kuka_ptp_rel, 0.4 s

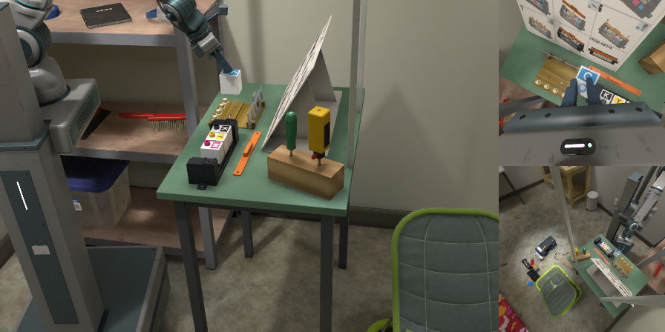R joints 87 24 -1 119 50 12 -64, 112 -533 221, 17 -47 -87, -94 -33 0, 16. Torso joints 591. Base. Camera -1382 -698 856, 84 7 -54, 4 -100 -6

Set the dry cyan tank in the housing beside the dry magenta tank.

PTP_REL {A1 20.45, A2 -1.07, A3 8.88, A4 3.77, A5 6.00, A6 2.21, A7 -18.45}
GRIP(9.9)
